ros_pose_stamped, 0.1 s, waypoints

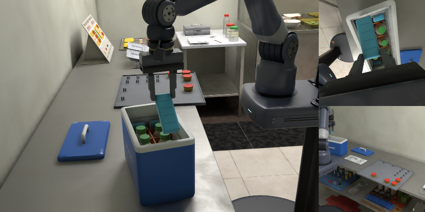R 501 326 280, 0 -1 -100, 98 20 0, 46. Base. Camera 541 1224 629, -3 -92 -39, -100 5 -4
pose: {position: {x: 0.5008, y: 0.3260, z: 0.2799}, orientation: {x: 0.633, y: 0.774, z: -0.002, w: 0.002}}
gripper: {position: 0.0457}
base: {forward: 0.0000, left: 0.0000, turn_left: 0.000}

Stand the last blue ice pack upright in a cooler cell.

pose: {position: {x: 0.5011, y: 0.3250, z: 0.2804}, orientation: {x: 0.638, y: 0.770, z: 0.000, w: 0.002}}
gripper: {position: 0.0428}
base: {forward: 0.0000, left: 0.0008, turn_left: 0.000}
